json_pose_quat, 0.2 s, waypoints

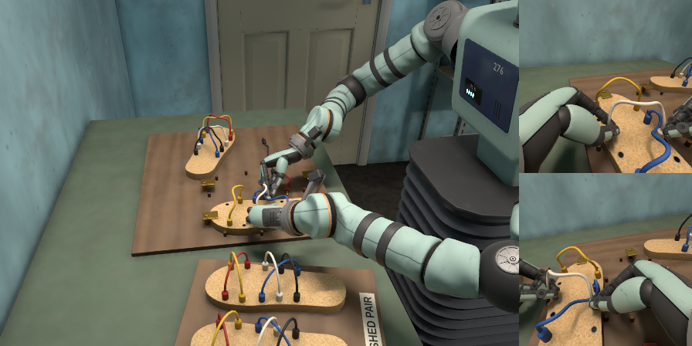R 536 -21 50, 26 73 -63, 91 -41 -10, 0, tips 17 33 106, 15 41 105, 6 37 59. L 566 58 50, 0 -74 -67, -100 2 -2, 0, tips 15 -34 104, 15 -43 104, 5 -36 60. Base. Camera 650 759 632, -10 -82 -56, -99 12 0
{"right": {"position": [0.536, -0.021, 0.050], "rotation": [0.268, -0.771, -0.471, -0.334], "gripper": 0.000, "thumb": [0.017, 0.033, 0.106], "index": [0.015, 0.041, 0.105], "middle": [0.006, 0.037, 0.059]}, "left": {"position": [0.566, 0.058, 0.050], "rotation": [0.281, 0.637, -0.655, 0.292], "gripper": 0.000, "thumb": [0.015, -0.034, 0.104], "index": [0.015, -0.043, 0.104], "middle": [0.005, -0.036, 0.060]}, "base": [0.000, 0.000, 0.000]}

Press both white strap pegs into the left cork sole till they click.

{"right": {"position": [0.537, -0.019, 0.044], "rotation": [0.266, -0.774, -0.472, -0.328], "thumb": [0.013, 0.046, 0.102], "index": [0.016, 0.034, 0.102], "middle": [0.005, 0.037, 0.060]}, "left": {"position": [0.566, 0.061, 0.043], "rotation": [0.281, 0.639, -0.655, 0.288], "thumb": [0.013, -0.042, 0.101], "index": [0.015, -0.039, 0.102], "middle": [0.005, -0.036, 0.059]}}
